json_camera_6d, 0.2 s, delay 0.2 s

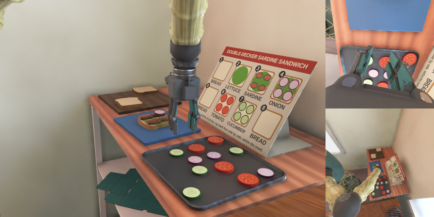R 60 49 862, -1 95 32, 96 -8 27, 47. Base. Camera 394, 0 -95 -32
{"arm": {"position": [0.060, 0.049, 0.862], "rotation": [-0.279, -0.314, 0.908, 0.960, -0.085, 0.266], "gripper": 0.047}, "base": [0.000, 0.000, 0.000]}

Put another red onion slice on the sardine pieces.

{"arm": {"position": [0.083, 0.093, 0.797], "rotation": [-0.334, -0.300, 0.894, 0.943, -0.101, 0.318], "gripper": 0.047}, "base": [0.000, 0.000, 0.000]}
